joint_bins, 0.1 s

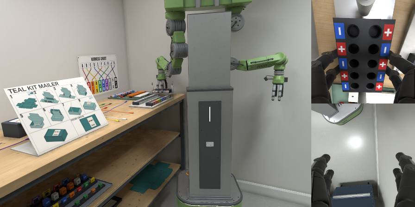R joints 98 -45 67 77 138 123 67, 41 -478 37, 0 0 -100, 89 -46 0, 126, tips 18 -74 147, 18 74 147, -18 74 147, -18 -74 147. L joints 23 -19 51 74 50 -134 12, 419 339 51, -1 0 -100, -96 27 1, 87, tips 18 51 147, 18 -52 147, -18 -52 147, -18 51 147. Torso joints 813. Base. Camera -1539 170 370, 97 12 -22, 11 -99 -5

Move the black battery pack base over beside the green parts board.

128 128 128 128 128 128 128 255 128 128 128 128 128 128 128 128 128 128 128 128 128 129 125 128 125 132 125 146 128 128 128 128 128 128 128 128 128 128 128 128 128 128 128 128
